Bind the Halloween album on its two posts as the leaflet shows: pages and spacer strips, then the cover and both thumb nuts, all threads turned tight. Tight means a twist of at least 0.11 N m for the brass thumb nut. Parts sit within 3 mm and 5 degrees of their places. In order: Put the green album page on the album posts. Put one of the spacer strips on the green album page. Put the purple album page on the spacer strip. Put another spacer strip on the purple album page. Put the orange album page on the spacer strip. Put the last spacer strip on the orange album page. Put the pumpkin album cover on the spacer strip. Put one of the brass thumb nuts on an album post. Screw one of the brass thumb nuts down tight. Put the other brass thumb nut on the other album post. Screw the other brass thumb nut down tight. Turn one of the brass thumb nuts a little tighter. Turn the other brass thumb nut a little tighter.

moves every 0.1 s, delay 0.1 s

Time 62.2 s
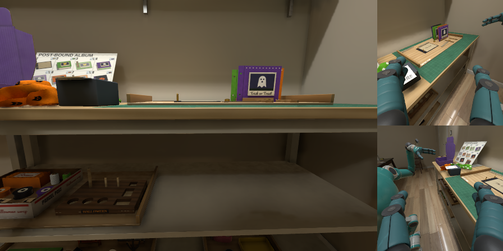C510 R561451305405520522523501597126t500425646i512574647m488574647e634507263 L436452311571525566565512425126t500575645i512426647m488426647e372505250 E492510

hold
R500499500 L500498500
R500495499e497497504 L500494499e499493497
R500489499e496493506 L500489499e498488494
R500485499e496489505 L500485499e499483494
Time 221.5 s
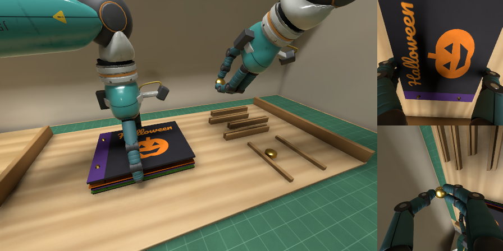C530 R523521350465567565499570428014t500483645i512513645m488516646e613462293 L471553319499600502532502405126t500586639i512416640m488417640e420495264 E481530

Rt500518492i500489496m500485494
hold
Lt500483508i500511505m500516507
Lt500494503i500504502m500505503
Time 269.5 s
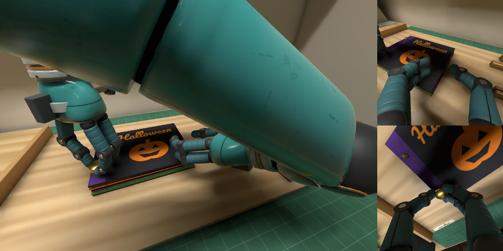C530 R459546305500600500587500450013t500484644i512511645m488516646e529462305 L500547319434537566571501571038t500528646i512473647m488473646e477486267 E481530

R499500499500555500500e496493498 Lm500499501
R498500499500556500500
R498500500500555499500
R498500500500555499500 Lm500499501
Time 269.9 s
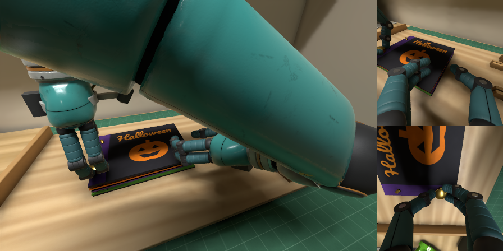C530 R460546305500600501521501402013t500484644i512511645m488516646e527459305 L500547319434536566571500571038t500528646i512473647m488473647e477486267 E481530

R498501500501555500500
R498501500501555500500
R497500501500556500500
R498501501500555499500
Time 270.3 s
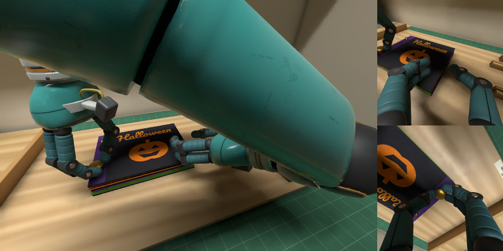C530 R459546305500600501442501419013t500483644i512511645m488516646e526457304 L500547319434536566571501571038t500528646i512473647m488473647e477486267 E481530

R498501501500551499500i500482492m500477490
R499500502501533500500
hold
R499501502
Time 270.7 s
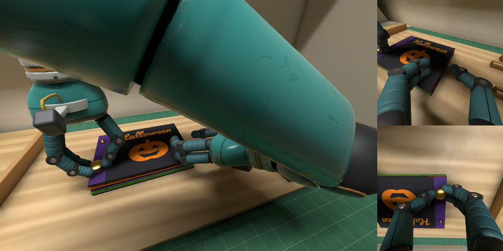C530 R459546304500600500406500466013t500483644i512511645m488516646e526456304 L500547319434536566571501571038t500528646i512473647m488473647e477486267 E481530

hold
Rt500518492i500487495m500482493
Rt500506497i500495498m500494498
Rt500499500i500501500m500501500 Lm500499500
Rt500498500i500502500m500502500
Rt500498500i500503500m500503500
R500500502t500497500i500504500m500504500
Rt500494500i500510500m500506500
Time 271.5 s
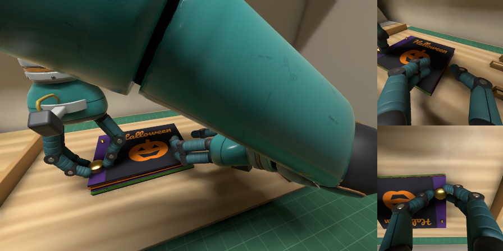C530 R459546305500600501406501466021t500479645i512515646m488519646e526456304 L500547320434536566571501571038t500528646i512473647m488473647e477486267 E481530

R500497502t500496500i500511500
R500496501499496500500t500498501i500509501m500503500
R500497500499477500500i500503501
R500498500500456500500
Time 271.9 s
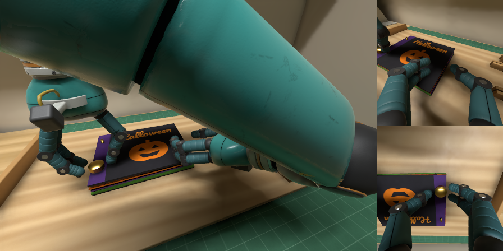C530 R459545305500600500412500453032t500476645i512525646m488524647e526456304 L500547319434536566571501571038t500528646i512473647m488473646e477486267 E481530

R499499500500446501500i500498500
R500500500499445501500
R500501501499445501500
R500500501500446501500
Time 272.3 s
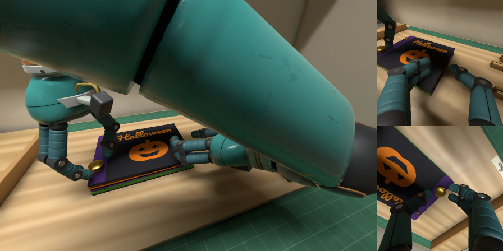C530 R459544305500600500476500403031t500476646i512524647m488524647e528459305 L500547320434536566571501571038t500528646i512473647m488473646e477486267 E481530

R500500500500446501500 Lm500500501
R500500500500445501500
R500501501500444501500e500502501
R499500500500445500500
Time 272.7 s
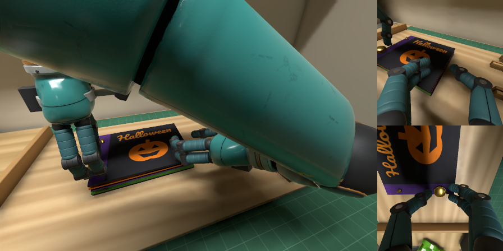C530 R459544305500600501556501417031t500476646i512524647m488524647e529460305 L500547319434536566571501571038t500528646i512473647m488473647e477486267 E481530

R499500500500445500500
R500500500499445501500
R500501501499445501500
R500501501500445501500
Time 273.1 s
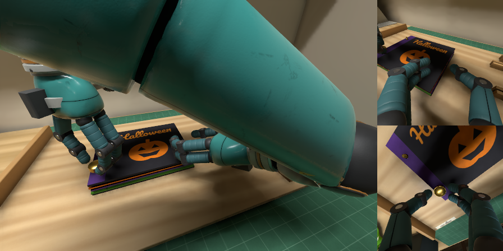C530 R459544305500600500599500486031t500476646i512524647m488524647e529462306 L500547319434536566571501571038t500528646i512473647m488473647e477486267 E481530

R500500500500446501500
R500500500500445501500 Lm500500499
R500500501500445501500
R500500501499444500500
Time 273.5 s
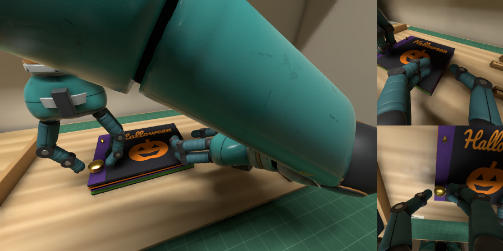C530 R459544305499600500577500563031t500476646i512524647m488524647e530464306 L500547320434536566571501571038t500528646i512473647m488473646e477486267 E481530

R500501500499444500500
R500501499500445501500 Lm500500501
R500500500500445501500e500499500
R500500501500445501500
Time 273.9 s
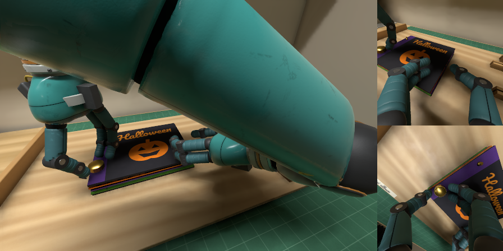C530 R459544305500600500505500600031t500476646i512524647m488524647e530465306 L500547320434536566571500571038t500528646i512473647m488473646e477486267 E481530

R499500500499445501500
R500500500499445501500
R500501501500445501500 Lm500500501
R500503501500445500500
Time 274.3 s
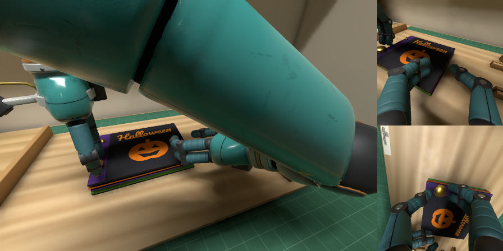C530 R459544305500600500429500570031t500476646i512524647m488524647e531466306 L500547319434536566571501571038t500528646i512473647m488473647e477486267 E481530

R500503500500445500500
R500502500500449501500
R500501501500468501500
hold
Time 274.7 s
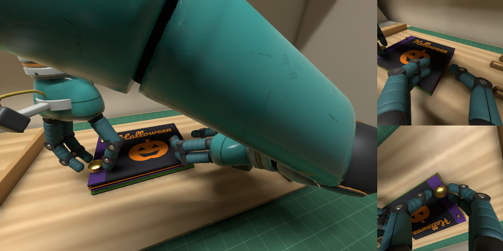C530 R459545305500600500400500508031t500476646i512524647m488524647e531467306 L500547319434536566571501571038t500528646i512473647m488473647e477486267 E481530

hold
hold
R500501500t500506500i500495500m500495500
R500502499
R500503499t500506500i500495500m500495500
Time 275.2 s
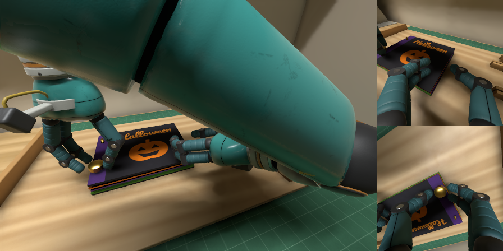C530 R459545305500600500400500507024t500480646i512520647m488521647e530468306 L500547319434536566571501571038t500528646i512473647m488473647e477486267 E481530

Rt500501500i500495500m500495500
R499501500i500495500m500495500
Ri500495500m500495500 Lm500500499
Ri500495500m500500499
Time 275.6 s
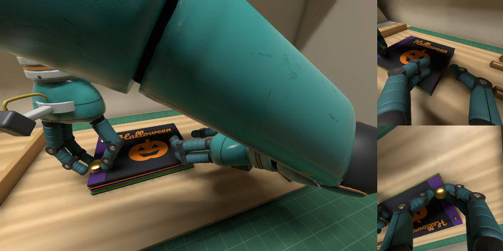C530 R459546305500600501400500508019t500480646i512515647m488516647e530468306 L500547319434536566571501571038t500528646i512473647m488473647e477486267 E481530

R500501500500503500500i500495500m500501500
R500501500500523499500t500507498i500497499m500496499
R500500500500544499500t500517493i500490495m500488496 Lm500500501
R501500501500554499500t500523490i500485493m500482493e500496500
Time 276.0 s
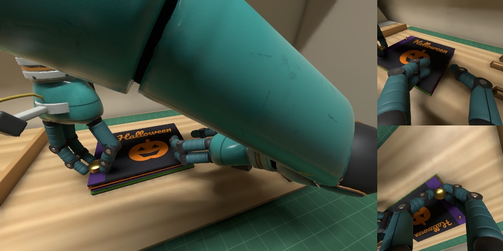C530 R459546304501600500409501541016t500482646i512512646m488516647e530468306 L500547320434536566571500571038t500528646i512473647m488473646e477486267 E481530

R501500501500555500500t500523489i500484492m500481492
R501500501500555499500t500524488i500482492m500478491
R501500501500554499500t500525487i500481491m500477490 Lm500500501
R501499501500555499500
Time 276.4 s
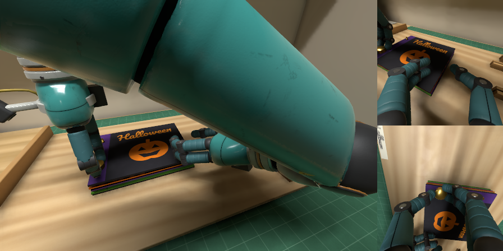C530 R459546304500600500468500595013t500483645i512512646m488515646e530467306 L500547319434537566571500571037t500528646i512473647m488473646e477486267 E481530

R501499501500556499500
R501499501500556499500
R501500501500555499500e500494500
R501500500500555499500
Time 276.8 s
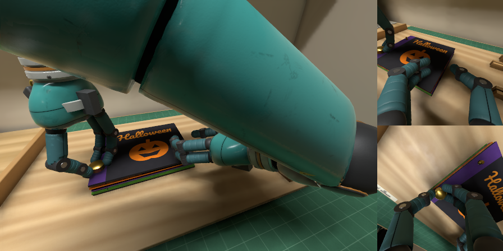C530 R459546305500600500549500587013t500483645i512511646m488515646e530466306 L500547319434537566571501571037t500528646i512473647m488474647e477486267 E481530

R501499500500556499500
R501499500500555499500 Lm500499501
R500499500500555499500
R500499499500555499500
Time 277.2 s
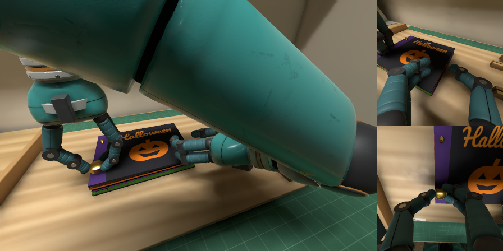C530 R459546305500600500598500521013t500483645i512511646m488515646e529464306 L500547319434537566571501571037t500528646i512473647m488474647e477486267 E481530

R500499499500555500500 Lm500499501
R500499499501555500500
R499499500501555499500
R499499500500555499500 Lm500499500
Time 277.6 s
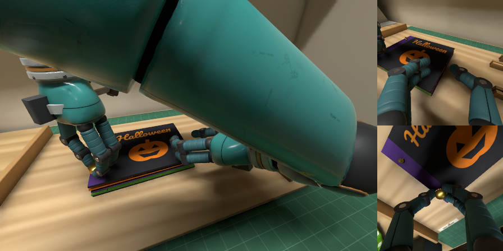C530 R459546305500600501581501442013t500483645i512511646m488515646e529463306 L500546319434537566571501571038t500528646i512473647m488473647e477486267 E481530

R498499500500555500500
R498499500500555500500e496493498
R498499500500555499500
R498499500500555499500
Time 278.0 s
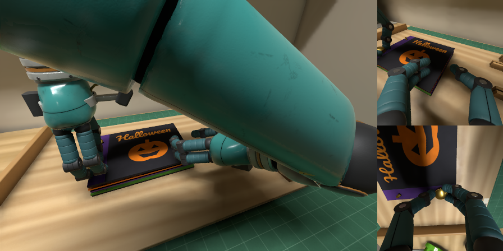C530 R459546305500600501511501401013t500483645i512511646m488515646e528461305 L500547319434536566571501571038t500528646i512473647m488472647e477486267 E481530

R499499500500555500500
R498499500501555500500
R498499501501555499500
R499499501500556499500
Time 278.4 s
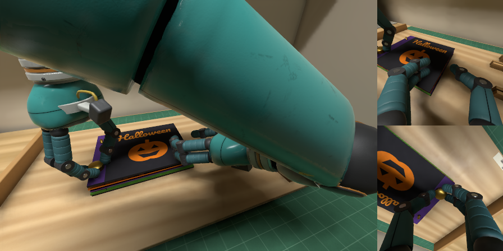C530 R459546304501600501433501425013t500483645i512511646m488515646e527459304 L500547319434536566571501571038t500528646i512473647m488472647e477486267 E481530

R499499501500551499500 Lm500501500
R499499501500532500500
hold
Rt500524488i500483492m500477489
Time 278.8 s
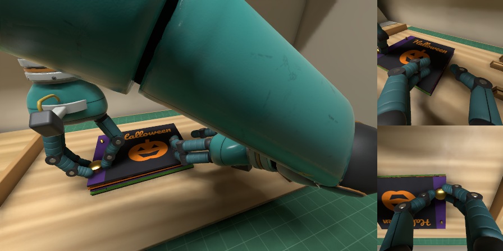C530 R459546304500600500406500466013t500483645i512511646m488515646e527458304 L500547320434536566571501571038t500528646i512473647m488472647e477486267 E481530

hold
Rt500519491i500487494m500482492
Rt500507498i500495498m500494498
Rt500499500i500501500m500501500
Rt500498500i500502500m500502500 Lm500501501
Rt500497500i500503500m500503500
Rt500497500i500504500m500504500
R501499501t500494500i500510500m500506500 Lm500502500
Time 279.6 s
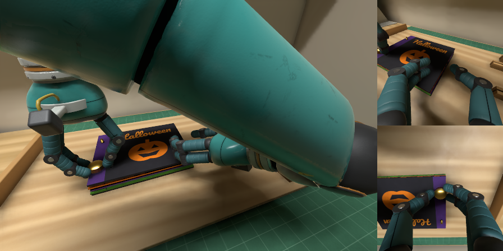C530 R459546304500600500406500466020t500479645i512515646m488518647e527458304 L500547319434536566571501571038t500528646i512473647m488473647e477486267 E481530

R501498501t500497500i500510500
R500497500500496500500i500506500m500503500
R500497500500477500500
R500498501500456500500
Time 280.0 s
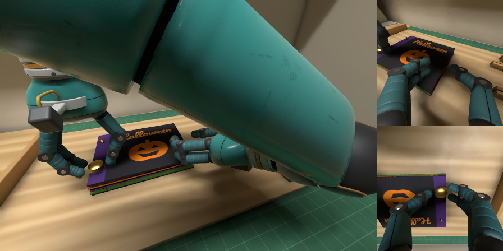C530 R459545304500600500409500459031t500476645i512524646m488523647e527457304 L500547319434536566571501571038t500528646i512473647m488473647e477486267 E481530

R500499500500447501500
R500500500500445501500
R500500501500445501500
R500500501499445500500
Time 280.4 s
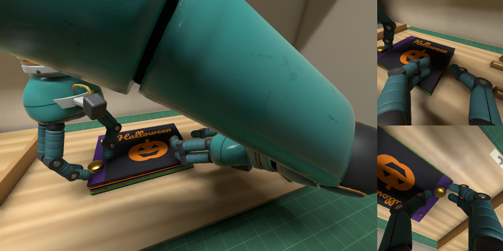C530 R459544304500600501465501406031t500476645i512524646m488524647e528460305 L500547319434536566571501571038t500528646i512473647m488473647e477486267 E481530

R500500500500444500500 Lm500501499
R499500500500445501500
R500500501499445501500
R500501501499445501500e501501501
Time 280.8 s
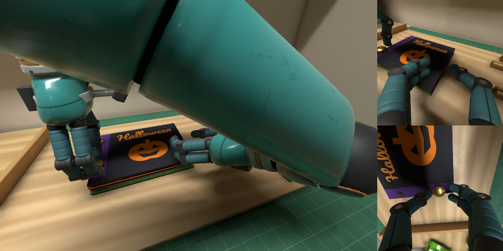C530 R459544305500600501546501411031t500476645i512524646m488524647e529462306 L500547320434536566571501571038t500528646i512473647m488473646e477486267 E481530

R500500500500445501500 Lm500502500
R500500500500445501500
R500500500500445501500
R500500501500445501500
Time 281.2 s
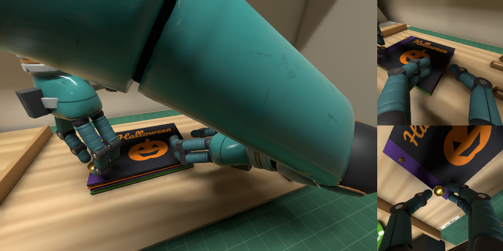C530 R461543307500600500597501475031t500476645i512524646m488524647e532462309 L503545322434536566571501571038t500528646i512473647m488473646e479485270 E481530

R500500501500445501500
R500500500500445501500 Lm500502501
R500500500499444500500
R500501500499445500500
